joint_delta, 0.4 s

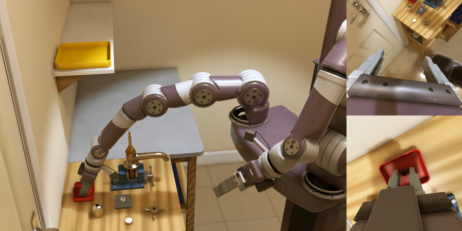R joints 24 90 2 48 -8 20 16, 598 -438 800, 29 -18 -94, -53 -85 0, 26. L joints 14 -19 26 144 85 36 11, 321 118 1150, 46 -49 -74, -89 -29 -36, 94. Torso joints 813. Base. Camera 809 804 1871, -36 -77 -52, -91 42 0

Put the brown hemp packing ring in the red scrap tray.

R500477506521499497501501 L501499499501499500500500 B500500500
